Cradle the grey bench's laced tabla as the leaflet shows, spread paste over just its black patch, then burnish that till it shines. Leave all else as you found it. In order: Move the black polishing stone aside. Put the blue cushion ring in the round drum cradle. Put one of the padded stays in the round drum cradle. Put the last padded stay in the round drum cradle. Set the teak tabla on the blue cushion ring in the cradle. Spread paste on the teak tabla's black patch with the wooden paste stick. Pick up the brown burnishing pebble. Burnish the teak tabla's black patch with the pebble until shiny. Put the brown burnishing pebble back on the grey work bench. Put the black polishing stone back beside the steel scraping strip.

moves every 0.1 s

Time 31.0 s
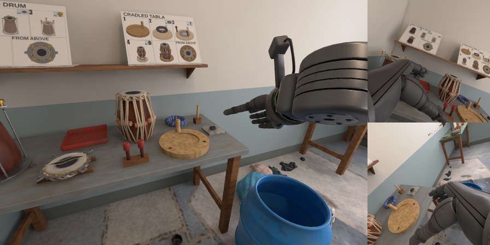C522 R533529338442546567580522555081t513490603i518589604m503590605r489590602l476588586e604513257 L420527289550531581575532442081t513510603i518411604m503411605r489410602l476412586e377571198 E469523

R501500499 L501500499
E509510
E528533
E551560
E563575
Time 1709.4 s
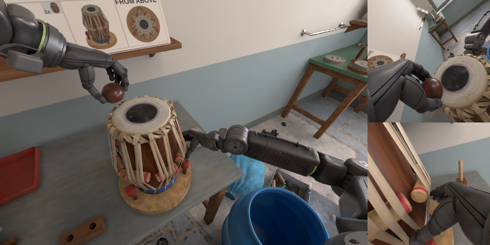C542 R494609336424557469462499592081t513489603i518589604m503590605r490590602l476588585e603585293 L457545326510599511436515425042t514488604i518434605m504432605r490438602l477438592e385542265 E486543

L440498488501485499500e472490447
L443498488501486499500
L454499490501489499500
L467500493501491500500
L481500496
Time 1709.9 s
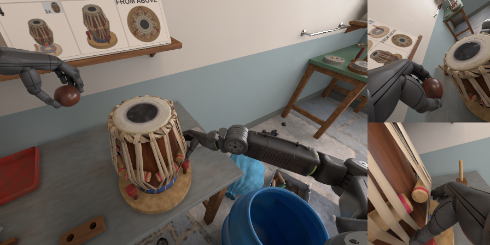C542 R494609336424557469462499592081t513489603i518589604m503590605r490590602l476588585e603585293 L435545322509598515452517414042t514488604i518434605m504432605r490438602l477438592e376541246 E486543

hold
hold
hold
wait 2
Lt500467490m500512498
hold
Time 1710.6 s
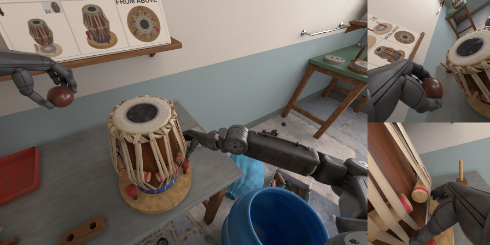C542 R494609336424557469462499592081t513489603i518589604m503590605r490590602l476588585e603585293 L433545322508599515454517413042t514488604i518434605m504432605r490438602l477438592e375541245 E486543

L501499499
hold
hold
R507497502 L498506502500498500500
R513495504 L494516506500496500500
R520493507 L489530512499493500500
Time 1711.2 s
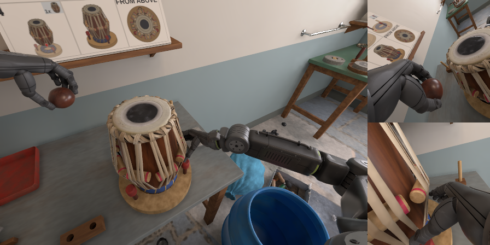C542 R496608337424557469462499592081t513489603i518589604m503590605r490590602l476588585e604584292 L432547323508599515455517412042t513488604i518434605m504432605r490437602l477438592e375542245 E486543

R522492508t500507501i500497501m500497500r500497500l500498501 L484541517499490500500
R524491508t500509501i500495501m500495500r500495500l500496502 L481549521500488500500
R523490506501500499500r500495500 L480553523500488500500
R523489503505498497500i500494500m500495500r500495500 L479553525500488500500
R523488501510497494500m500495500r500495500 L478552526500488501500e501515505
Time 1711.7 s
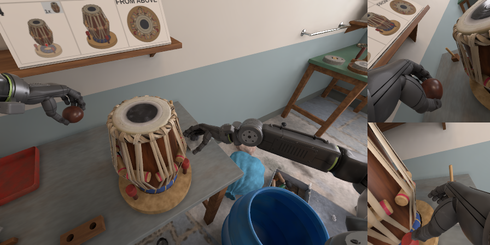C542 R506605340425558470462498592073t513498604i518584605m503585605r490585602l476585587e610577289 L424568332506599515470516406042t513488604i518434605m504432605r490437602l477438592e374549244 E486543

R526486499514495492500t500504501i500497501m500499500l500497502 L476550529500488501500e502514509
R531483499516494490500t500499500i500499500m500498500 L475548532500488501500e505515513
R535480498518493490500l501497502 L474546535500487500500e507515519
R537479498518493489500 L474544536500486501500e509515522
R537480497518493489500 L473542538500485501500e511516524
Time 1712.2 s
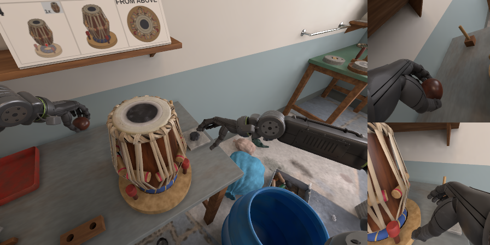C542 R519598340436574480453483586070t513498604i518580605m503581605r490581602l477581589e617566282 L413589346503599514488514402042t513488604i518434605m504432605r490437602l477438592e376555250 E486543

R537480497518494489500 L473540539501485501500e513516526
R536480498518494490500l500501500 L472539540501486501500t503467490i498519496e516515530
R536480498518493490500 L471538541501487501500e518515530
R536480498518493489500 L471537542500487501500e523516535
R537480498519493489500 L471537542500487501500e527516536
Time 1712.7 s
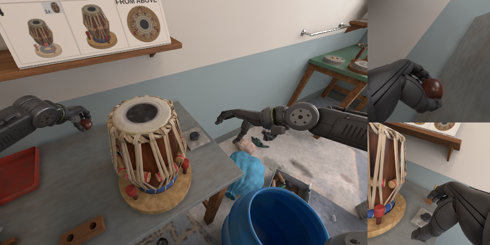C542 R536590341450586497441469575070t513498604i518580605m503581605r490581602l477581589e623550272 L401606364500599514508514401042t514488604i517434605m503432605r490438602l477438592e383562262 E486543

R537481497519493489500 L472536541500486501500e532516538
R537481497518493490500 L474535539501487501500e536516539
R535482497517494490500 L479533531501489501500
R533483497516494491500 L485531522501493501500
R526486497513495492500 L491531513501496501500t500467490
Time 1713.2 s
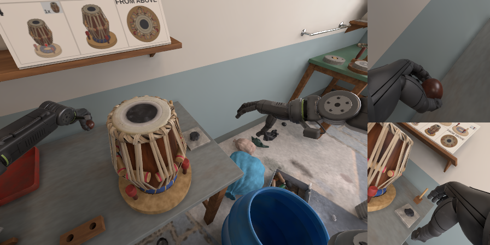C542 R551582340463591517430460559070t513498604i518580605m503581605r490581602l477581589e624540259 L390622379497599512524513404042t514488604i517434605m503432605r490438602l477438592e396569277 E486543

R519490498510496494500 L496531506
R510495498 L498527502
R505497499 L499522500
L500515499
L500511499
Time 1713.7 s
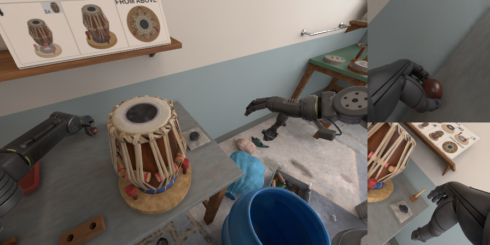C542 R557580341467591524426459553070t513498604i518580605m503581605r490581602l477581589e625539255 L389633381497599513525513404042t513488604i517434605m503432605r489438602l477438592e403575280 E486543

hold
hold
hold
hold
L500500498t500482497i500510499m500506499r500502500
Lt500499500i500501500m500501500r500501500
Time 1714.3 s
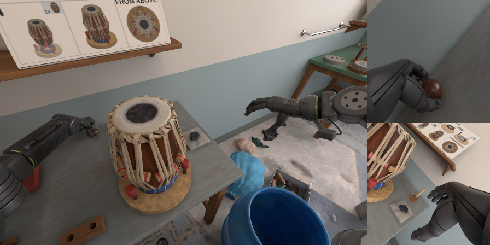C542 R557580341467591524426459553070t513498604i518580605m503581605r490581602l477581589e625539255 L389635381496599513525514404043t513488604i517434605m503432606r489438602l477438592e404575281 E486543

Lt500501500i500499500m500499500r500499500l500499500
Lt500501500i500498500m500498500r500498500l500498500
Lt500501500i500498500m500498500r500497500l500497500
Lt500502500i500497500m500497500r500497500l500496500
Lt500509500i500492500m500492500r500490500l500488500
Lt499509500i500491500m500492500r500488500l501489499
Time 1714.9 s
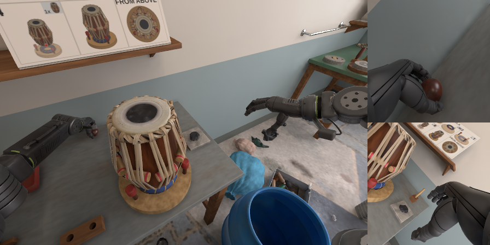C542 R557580341467591524426459553070t513498604i518580605m503581605r490581602l477581589e625539255 L389635381496599513525513404056t513495605i517427606m503425606r489430602l476428592e403575281 E486543

Lt499507500i500495500m500495500l501492499
Lt499502500m500500499l500496499
L500494499t500504500i500495500m500496500r500494500l500494498
L500486499t500504500l499493497
L501476496t500505500i500494500m500494500r500494500l500494497
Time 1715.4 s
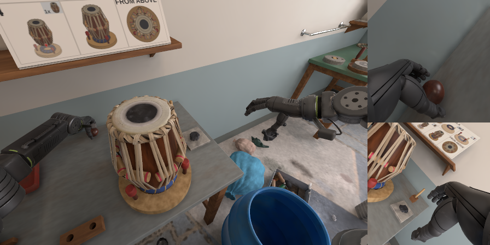C542 R557580341467591524426459553070t513498604i518580605m503581605r490581602l477581589e625539255 L389633381496599513525514404071t513502605i517419606m503419606r489419602l477420590e403575280 E486543

L503469492
L507469482502504500500t500502500
L512474470503509501500e461486465
L518479457505515502500
L522481447505517502500
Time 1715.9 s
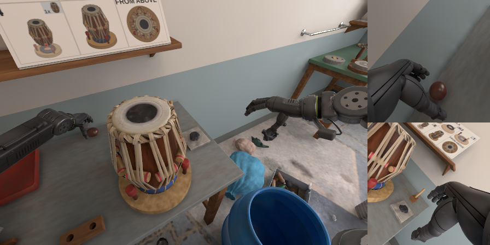C542 R557580341467591524426459553070t513498604i518580605m503581605r490581602l477581589e625539255 L394621371495598518514518403076t512505605i517417606m503417605r489416602l478419589e389569269 E486543

L525481442505519501500
L526480441505519501500
R500500499 L527481441504519501500
L527481441504519502500
L526481441504519502500
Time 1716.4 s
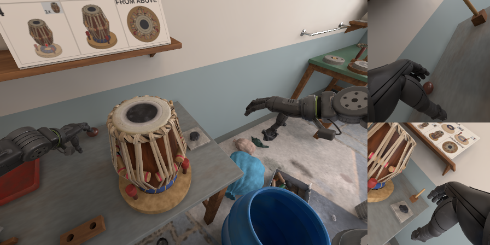C542 R557580341467591524426459553070t513498604i518580605m503581605r490581602l477581589e625539255 L405613347498596527487526404076t513505605i517417606m503417605r489416602l478419589e376566246 E486543

L526481442505520502500
L525481443505519502500
L525482445504518501500
L521484453504516501500
L516489464503512501500
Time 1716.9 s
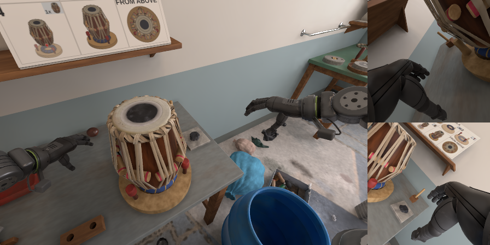C542 R557580341467591524426459553070t513498604i518580605m503581605r490581602l477581589e625539256 L415605325502594534462532413076t513505605i517417606m503417605r489416602l478419589e371560226 E486543

L510493477502508500500
L506497488
hold
L501499498
hold
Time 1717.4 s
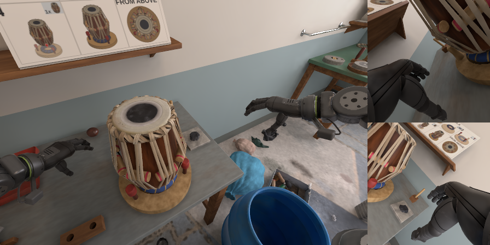C542 R557580341467591524426459553070t513498604i518580605m503581605r490581602l477581589e625539256 L417604321504594535458533415076t513505605i517417606m503417605r489416602l478419589e371558221 E486543

hold
E509505
E531518
E560533
E579543
E578542
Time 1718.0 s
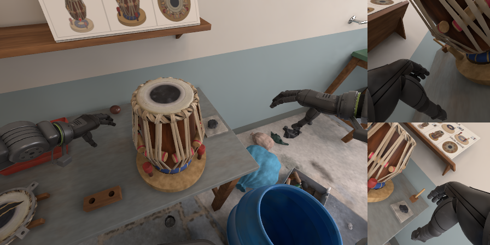C546 R572578332471591528434459563070t513498604i518580605m503581605r490581602l477581589e627538238 L431602333509594534446533422076t513505605i517417606m503417605r489416602l478419589e371557241 E494548

E555530
hold
hold
hold
hold
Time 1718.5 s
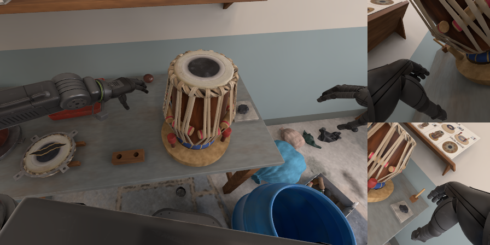C554 R594576314478591534451459577070t513498604i518580605m503581605r490581602l477581589e625536210 L457600348517594531429533437076t513505605i517417606m503417605r489416602l478419589e376555273 E508555

hold
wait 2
B496502503
B488504508
B479508513
B470511519
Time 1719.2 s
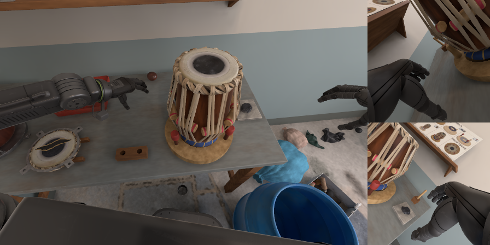C554 R594577314478591534451459577070t513498604i518580605m503581605r490581602l477581589e624535208 L457600347516594530429533437076t513505605i517417606m503417605r489416602l478419589e376554272 E508555

L498499497500500500500 B462514524
B454516529
B448519533
B442520537
L499499499 B438521540
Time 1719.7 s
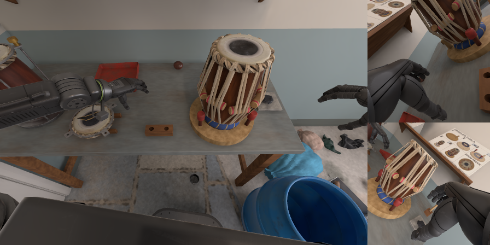C554 R594576314478591534451459577070t513498604i518580605m503581605r490581602l477581589e625535209 L457600347516594530429533437076t513505605i517417606m503417605r489416602l478419589e376554272 E508555

B435522541
B434523542
B433523543
B434523542
B437522540
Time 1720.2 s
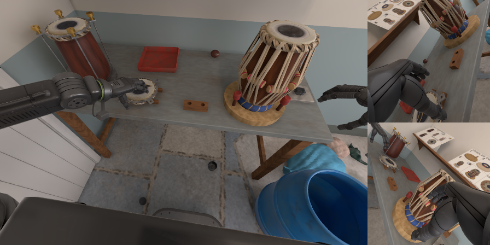C554 R594576314478591534451459577070t513498604i518580605m503581605r490581602l477581589e625536210 L457600348517594530429533437076t513505605i517417606m503417605r489416602l478419589e377555273 E508555

B441521537
B445519535
B451517531
B459515526
B467512521
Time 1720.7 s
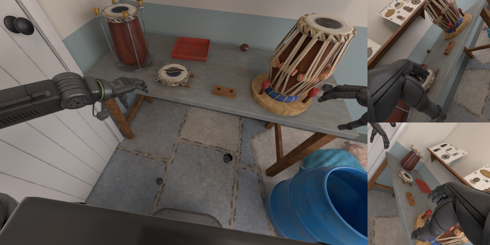C554 R594576315478591535451459577070t513498604i518580605m503581605r490581602l477581589e626536210 L457600348517594531429533437076t513505605i517417606m503417605r489416602l478419589e377555274 E508555

B476509516
B485506510
hold
hold
hold
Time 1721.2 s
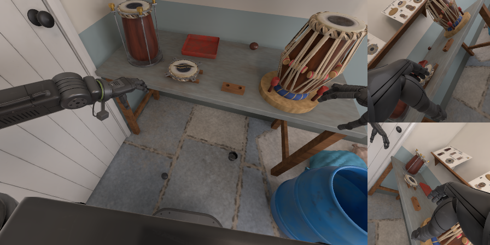C554 R594576314478591534451459577070t513498604i518580605m503581605r490581602l477581589e625536210 L457600348517594530429533437076t513505605i517417606m503417605r489416602l478419589e377555273 E508555

hold
hold
hold
hold
hold
R500501499 L500500499
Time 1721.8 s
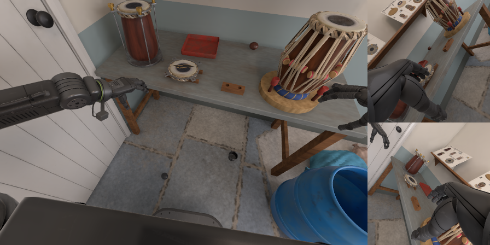C554 R594576314478591534451459577070t513498604i518580605m503581605r490581602l477581589e625535209 L457600347516594530429533437076t513505605i517417606m503417605r489416602l478419589e376554272 E508555

R500503499 L500502499
R500506499e501507502 L500506499e501507501
R500510499e501512502 L500511499e501512501
R500514499e500517501 L500515499e501517501
R500518498e500520501 L500518499e500520501
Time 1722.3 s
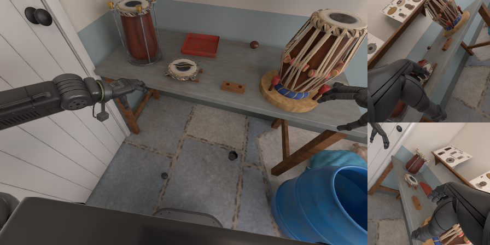C554 R594577314478591535451459577070t513498604i518580605m503581605r490581602l477581589e625536209 L457601347516594530429533437076t513505605i517417606m503417605r489416602l478419589e376555272 E508555

R500522498e500524501 L500522499e500524501
R500525499e501527502 L500525499e501526502
R500530499e501528503 L500529499e501527502
R500532499e501529503 L500531499e501528502
R500532499e501529502 L500532499e501529502
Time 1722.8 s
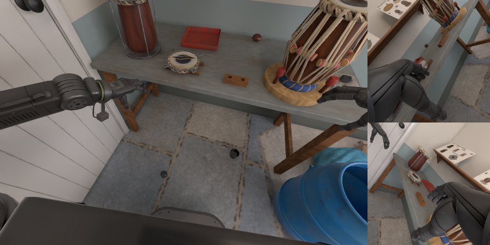C554 R594577314478591534451459577070t513498604i518580605m503581605r490581602l477581589e625536209 L457601347516594530429533437076t513505605i517417606m503417605r489416602l478419589e376555273 E508555

R500530499e501529502 L500530499e501529502
R500527499e501528502 L500528499e501529502
R500526499e501527502 L500526499e501528501
R500523499e501525501 L500523499e501525501
R500522499e501523502 L500521499e501522502
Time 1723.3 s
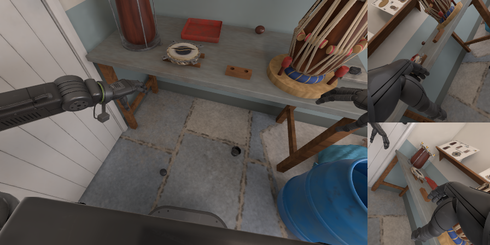C554 R594578314478591534451459577070t513498604i518580605m503581605r490581602l477581589e625536209 L457602347516594530429533437076t513505605i517417606m503417605r489416602l478419589e376555273 E508555

R500522499e500522502 L501521499e501522502
R500524499e500525501 L501524499e501525502
R500526499e500528501 L500527499e501528501
R500528499e501529501 L500528499e500529501
R500527499e501528501 L500527499e500527501
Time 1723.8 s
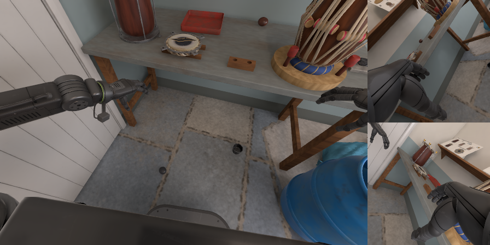C554 R594578314478591534451459577070t513498604i518580605m503581605r490581602l477581589e625536209 L457602347516594530429533437076t513505605i517417606m503417605r489416602l478419589e376555273 E508555

R500526499e501526501 L500525499e501526501
R500523499e500524501 L500522499e500524501
R500524499e500525501 L500524499e500525501
R500525499e500527501 L500525499e500527501
R500527499e501529501 L500527500e501529501
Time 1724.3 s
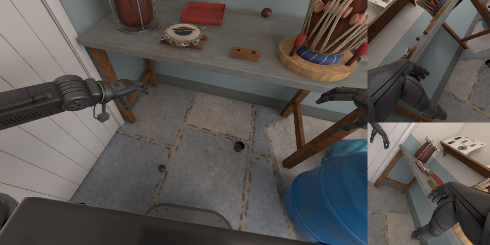C554 R594578314478591534451459577070t513498604i518580605m503581605r490581602l477581589e625536209 L457601347516594530429533437076t513505605i517417606m503417605r489416602l478419589e376555273 E508555

R501525499e501526501 L500525499e501526501
R500522499e501523501 L500522499e501523501
R500520499e500521501 L500520499e500520501
R500523499e500524501 L500523499e500523501
R500526499e500527501 L500526500e500527501
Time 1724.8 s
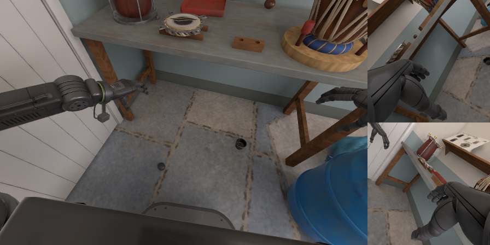C554 R594578314478591534451459577070t513498604i518580605m503581605r490581602l477581589e625536209 L457602347516594530429533437076t513505605i517417606m503417605r489416602l478419589e377555273 E508555

R500528499e501529501 L500528499e501529501
R500525499e501526501 L500525499e501526501
R500522499e501523501 L500521499e500522501
R500521499e500522501 L500520500e500522501
R500523499e500524501 L500522500e500524501
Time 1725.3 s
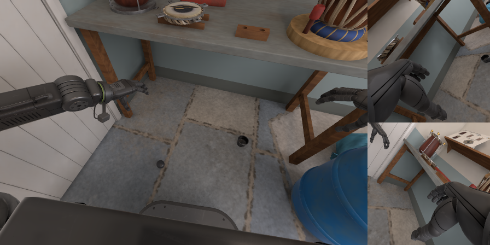C554 R594578314478591534451459577070t513498604i518580605m503581605r490581602l477581589e625536209 L457602348516594530429533437076t513505605i517417606m503417605r489416602l478419589e377555273 E508555

R500526499e500527501 L500527499e500527501
R500528499e501528502 L500528499e501528501
R500524499e501525502 L500525499e501525501
R500520499e501521502 L500520499e500521501
R500518499e500519501 L500517499e500519501
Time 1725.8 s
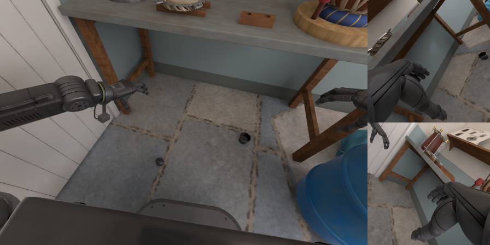C554 R594578314478591534451459577070t513498604i518580605m503581605r490581602l477581589e625536209 L457602348516594530429533437076t513505605i517417606m503417605r489416602l478419589e377555273 E508555

R500522499e500523501 L500521499e500523501
R500525499e500526501 L500525500e500526501
R500527500e501528502 L500527500e501528501
R500524500e501525502 L500524500e501525501
R500522499e501523502 L500522499e500523501
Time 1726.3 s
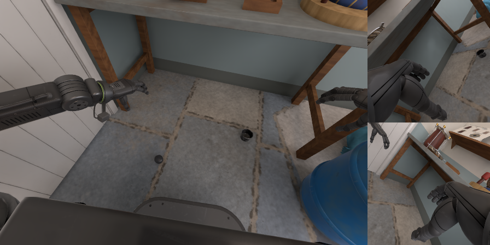C554 R594578314478591534451459577070t513498604i518580605m503581605r490581602l477581589e625536210 L457602348516594530429533437076t513505605i517417606m503417605r489416602l478419589e377555273 E508555

R500521499e500522501 L500521499e500522501
R500520499e500524501 L500520499e500523501
R500518499e500524501 L500518500e500523500
R500514499e500519500 L500514500e500519501
R500510499e500512501 L500510499e500512501
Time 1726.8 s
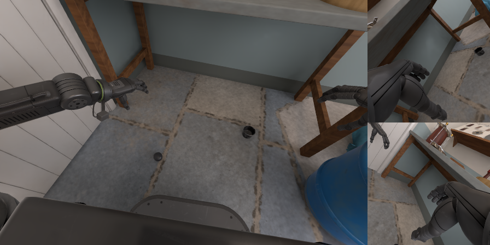C554 R594576314478591535451459577070t513498604i518580605m503581605r490581602l477581589e625536209 L457600348516594530429533437076t513505605i517417606m503417605r489416602l478419589e376555273 E508555

Re500506502 Le501505501
hold
hold
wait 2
R500502499 L500502500
R500508499e501509501 L500507500e501509501
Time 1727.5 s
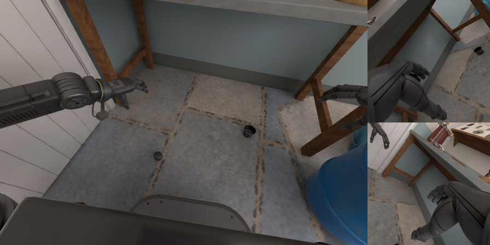C554 R594576314478591534451459577070t513498604i518580605m503581605r490581602l477581589e625535209 L457600348516594530429533437076t513505605i517417606m503417605r489416602l478419589e376554273 E508555

R500515500e501516502 L500515500e501516501
R500523500e501522502 L500523499e501523501
R500528500e501524502 L500528499e501525501
R500526499e500524501 L500526499e501524501
R500525499e500525501 L500526500e501525501
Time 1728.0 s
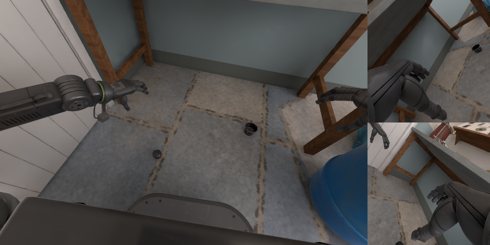C554 R594578314478591534451459577070t513498604i518580605m503581605r490581602l477581589e625537210 L457602348516594530429533437076t513505605i517417606m503417605r489416602l478419589e377556273 E508555

R500525499e500525501 L500524500e500525501
R500526499e500527501 L500525500e500527501
R500527499e500528501 L500527499e500528501
R500528499e501529501 L500529499e500529501
R500526500e501527501 L500526499e500527501
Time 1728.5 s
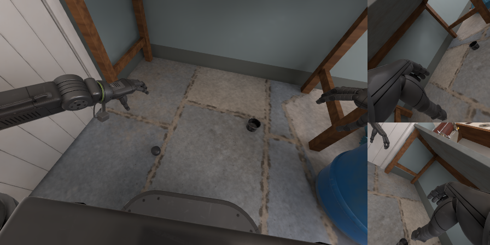C554 R594578314478591534451459577070t513498604i518580605m503581605r490581602l477581589e625536210 L457602348516594530429533437076t513505605i517417606m503417605r489416602l478419589e377555273 E508555

R500526500e501526502 L500525500e501526501
R500523500e500524501 L500522500e500524501
R500523499e500525501 L500524500e500525501
R501525499e500526501 L500525499e500526501
R500524499e500527500 L500524499e500527500
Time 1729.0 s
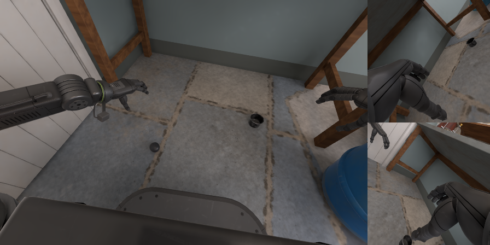C554 R594578314478591534451459577070t513498604i518580605m503581605r490581602l477581589e625537210 L457601348516594530429533437076t513505605i517417606m503417605r489416602l478419589e377556273 E508555

R500520500e500525500 L500520499e500525500
R500512500e500517500 L500512500e500517500
hold
R500501499
hold
hold
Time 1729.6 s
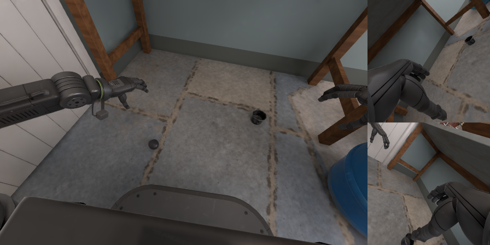C554 R594576314478591534451459577070t513498604i518580605m503581605r490581602l477581589e625535209 L457600348516594530429533437076t513505605i517417606m503417605r489416602l478419589e376554273 E508555

L500502499t500501500i500499500m500499500r500499500l499496498
L501508498499501500500t500502500i500498500m500498500r500497500
L501518497497502500500l499496498
L502533496494504500500
L503545495492506500500
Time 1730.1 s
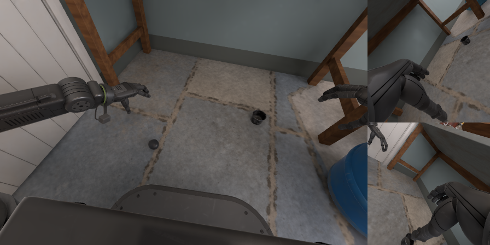C554 R594576314478591534451459577070t513498604i518580605m503581605r490581602l477581589e625535210 L457607347517595525427530438080t512507604i517414605m503415605r489414602l477417588e377556274 E508555

L503554494490507500500
L504559493490508500500
L503561493490508499500
L504561493490508499500
L503561494489508500500
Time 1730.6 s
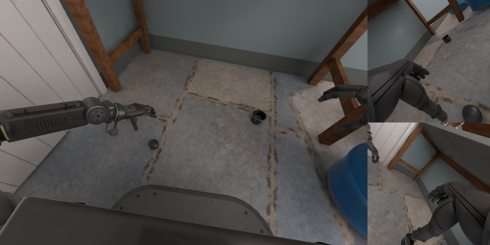C554 R594576314478591534451459577070t513498604i518580605m503581605r490581602l477581589e625535209 L459630344520597510421522443080t512507604i517415605m503415605r489414602l477417588e381563281 E508555

L503560494489508500500
L503558494490507500500
L504554494491507500500
L503543495493505500500
L502531496495504500500
